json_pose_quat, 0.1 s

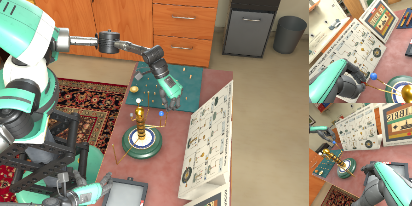R 294 -336 924, -8 88 -48, 96 -5 -27, 96, tips 15 -12 123, 21 106 124, 4 106 125, -13 107 122, -28 104 102. L 582 -85 966, -8 -1 -100, -71 71 4, 1, tips 13 -39 124, 23 -53 125, 5 -56 125, -10 -42 57, -22 -41 51. Base. Camera 493 -870 1869, 3 67 -74, 100 -7 -2
{"right": {"position": [0.294, -0.336, 0.924], "rotation": [0.427, -0.669, -0.540, -0.282], "gripper": 0.096, "thumb": [0.015, -0.012, 0.123], "index": [0.021, 0.106, 0.124], "middle": [0.004, 0.106, 0.125], "ring": [-0.013, 0.107, 0.122], "little": [-0.028, 0.104, 0.102]}, "left": {"position": [0.582, -0.085, 0.966], "rotation": [0.038, 0.383, -0.923, -0.009], "gripper": 0.001, "thumb": [0.013, -0.039, 0.124], "index": [0.023, -0.053, 0.125], "middle": [0.005, -0.056, 0.125], "ring": [-0.010, -0.042, 0.057], "little": [-0.022, -0.041, 0.051]}, "base": [0.000, 0.000, 0.000]}

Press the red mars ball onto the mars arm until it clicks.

{"right": {"position": [0.296, -0.336, 0.923], "rotation": [0.428, -0.669, -0.539, -0.281]}, "left": {"position": [0.583, -0.084, 0.960], "rotation": [0.040, 0.383, -0.923, -0.015], "gripper": 0.000, "thumb": [0.016, -0.051, 0.120], "index": [0.022, -0.046, 0.123], "middle": [0.005, -0.049, 0.122], "little": [-0.021, -0.042, 0.052]}}
